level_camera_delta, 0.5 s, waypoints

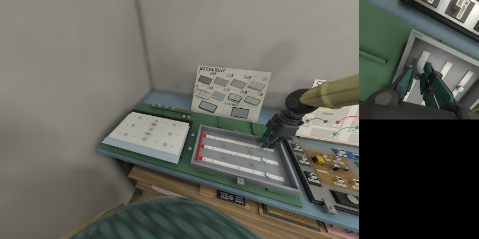R 412 457 343, -1 100 0, -16 0 -99, 17. Base. Head 30 42. Camera 521, 0 67 74, 100 0 0

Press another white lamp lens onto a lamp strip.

R501512500500500499491 B500500500
